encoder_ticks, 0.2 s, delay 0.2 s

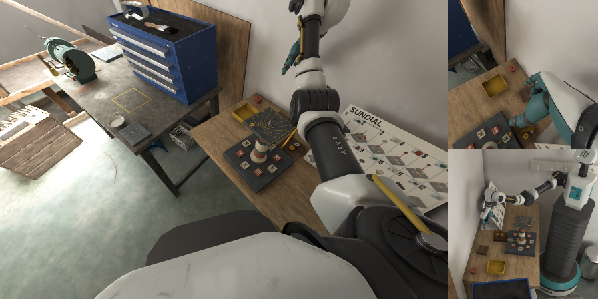R joints 72 23 50 16 -100 26, 626 -425 334, -10 41 -91, 79 -52 -32, 61, tips 15 -4 124, 15 100 125, 6 43 75, -10 40 66, -21 39 60. Torso joints 437. Base. Camera 64 -22 679, 55 -14 -82, -25 -97 0
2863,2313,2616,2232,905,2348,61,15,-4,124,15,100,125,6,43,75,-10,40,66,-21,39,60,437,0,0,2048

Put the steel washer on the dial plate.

2659,2405,2864,2341,877,2427,31,16,16,106,16,78,107,6,43,75,-10,41,66,-21,39,61,437,0,0,2048
